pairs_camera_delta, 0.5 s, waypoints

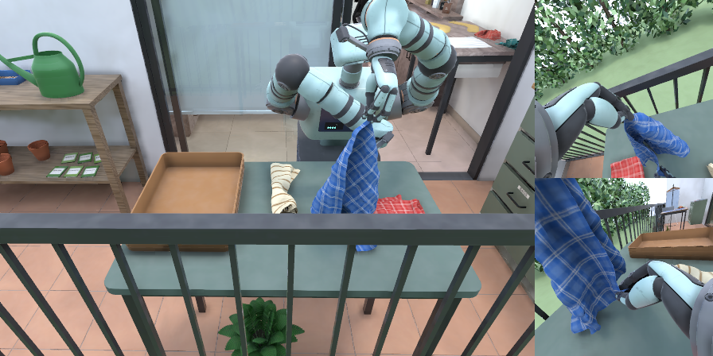R 213 38 873, 4 94 -34, -100 4 -1, 0, tips 12 38 102, 16 47 104, 4 45 103. L 201 -123 680, -27 83 49, -30 -56 77, 0, tips 11 -47 99, 17 -35 101, 3 -44 104. Base. Camera 1468, -2 -81 -59

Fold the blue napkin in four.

R: thumb thumb_x=+4 thumb_y=+23 thumb_z=-13 index index_x=+0 index_y=-19 index_z=-9 middle middle_x=+0 middle_y=-5 middle_z=-3 | L: position x=+0 y=+0 z=+0 thumb thumb_x=+6 thumb_y=-15 thumb_z=-10 index index_x=-1 index_y=+8 index_z=-6 middle middle_x=+1 middle_y=+8 middle_z=-5 | base forward=+0 left=+0 turn_left=+0.0
